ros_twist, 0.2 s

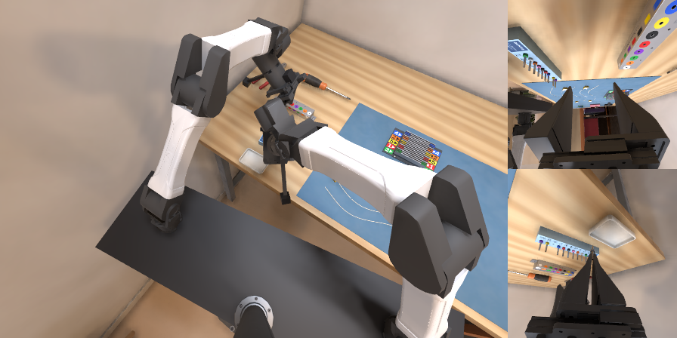R 332 118 85, 44 31 -84, -49 87 7, 2. L 527 154 86, -3 -67 -74, 100 -6 1, 60. Camera 11 26 684, 41 19 -89, 42 -91 0

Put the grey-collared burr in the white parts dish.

right_twist: {linear: {x: -0.008, y: 0.091, z: -0.050}, angular: {x: 0.04, y: -0.32, z: 0.44}}
right_gripper: {position: 0.001}
left_twist: {linear: {x: -0.009, y: -0.002, z: 0.002}, angular: {x: 0.03, y: 0.09, z: 0.02}}
left_gripper: {position: 0.060}
